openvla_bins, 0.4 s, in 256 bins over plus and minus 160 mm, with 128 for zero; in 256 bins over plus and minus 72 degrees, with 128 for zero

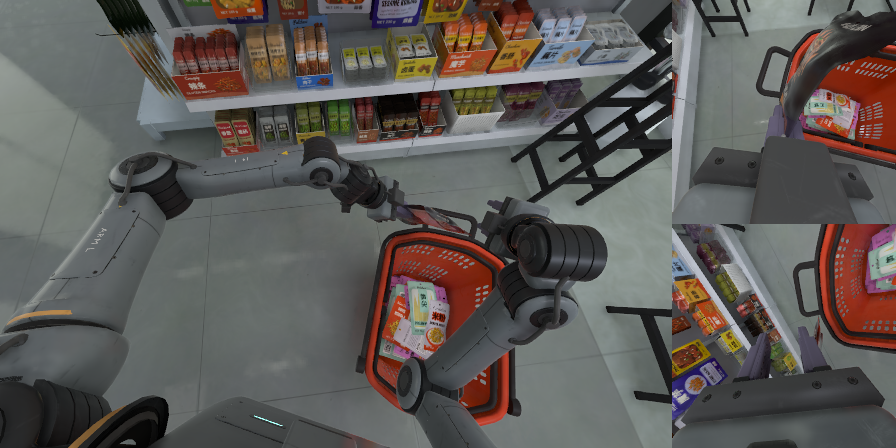R 319 -15 519, 18 -24 95, -25 93 28, 40. L 179 -31 647, 73 26 64, -14 96 -24, 6. Base. Head 16 69. Camera 1140, 0 -36 -93

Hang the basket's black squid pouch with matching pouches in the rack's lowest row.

169 148 128 132 134 137 108 103 107 114 153 140 135 17 128 128 128 128 128
